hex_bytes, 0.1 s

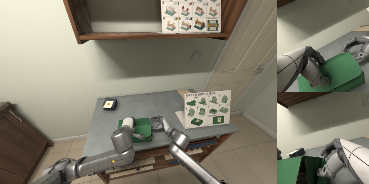R 100 608 436, -78 55 31, 16 -30 94, 46, tips 14 20 134, 25 82 135, 7 82 135, -11 85 131. L -30 556 356, 18 95 25, 10 23 -97, 50, tips 13 -18 134, 25 -84 135, 7 -86 136, -11 -86 131. Base. Camera 716, 0 59 81, 100 0 0

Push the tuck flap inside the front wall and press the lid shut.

7DD7EA81D8008008008F28008008008008008008008008008007EC8008008057FB80080080087A800800800800800800800800800800800800800800800
